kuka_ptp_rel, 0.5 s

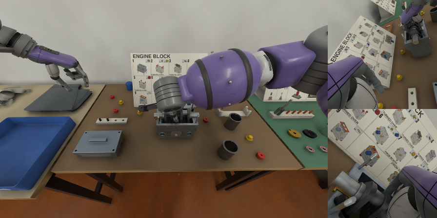R joints 131 23 -110 117 57 -90 98, 494 -52 917, 0 -23 -97, 100 -9 2, 18, tips 13 25 124, 16 71 126, 7 45 63, -11 42 56. L joints 116 67 -68 84 112 -80 -42, 531 323 1042, -1 0 -100, -50 86 0, 24, tips 15 -20 124, 15 -74 126, 6 -44 74, -10 -40 66. Torso joints 387. Base. Head 0 45. Camera 181 0 1269, 71 0 -71, 0 -100 0

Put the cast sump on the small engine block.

R: PTP_REL {A1 0.06, A2 0.01, A3 0.04, A4 0.01, A5 0.07, A6 -0.02, A7 -0.03}
R: GRIP(26.5)
R: SET_thumb({thumb_x 0.1, thumb_y -2.0, thumb_z 0.0})
R: SET_index({index_x -1.2, index_y -0.3, index_z 0.1})
R: SET_middle({middle_x 0.0, middle_y -0.5, middle_z 7.1})
R: SET_ring({ring_x 0.8, ring_y -1.8, ring_z 6.8})
L: GRIP(24.0)
